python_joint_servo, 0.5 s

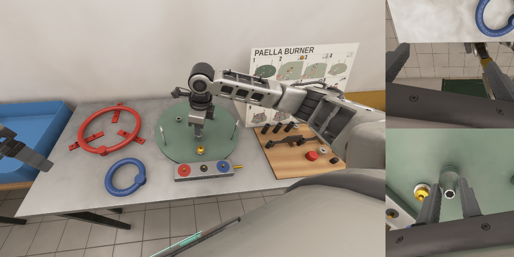R joints 54 42 -63 108 65 -98 4, 410 -173 921, 0 0 -100, 81 -59 0, 26. L joints 73 62 -61 121 91 -107 28, 366 254 1066, 0 0 -100, -50 -87 0, 110. Torso joints 474. Base. Head -22 52. Camera 110 -28 1340, 58 -23 -78, -37 -93 0
right.servo_j([0.935, 0.728, -1.105, 1.887, 1.132, -1.716, 0.072])
right.gripper.move(0.026)
left.servo_j([1.280, 1.082, -1.056, 2.120, 1.586, -1.859, 0.481])
left.gripper.move(0.110)
torso.move(0.474)
base.move(0.000, 0.000, 0.000)
head.move(-0.383, 0.899)

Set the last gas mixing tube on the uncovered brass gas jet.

right.servo_j([0.970, 0.767, -1.059, 1.967, 1.201, -1.784, 0.106])
right.gripper.move(0.030)
left.servo_j([1.281, 1.081, -1.056, 2.121, 1.586, -1.860, 0.482])
